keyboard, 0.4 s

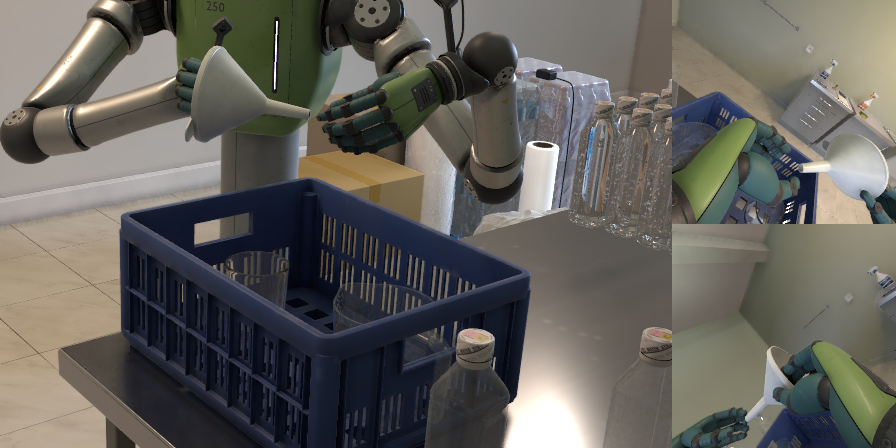R -122 331 1424, 68 -5 -73, -70 -34 -63, 0, tips 16 41 124, 21 58 125, 5 51 124, -12 50 121, -27 53 109. L 17 340 1332, -89 38 26, 24 -11 96, 35, tips 15 -22 124, 21 -72 126, 4 -72 125, -12 -73 122, -27 -75 109. Camera 692, 2 35 94, 100 -6 0

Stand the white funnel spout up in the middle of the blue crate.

R> a13 f2 s1 k3 q1 l6 L> a6 w1 i1 e1 j4
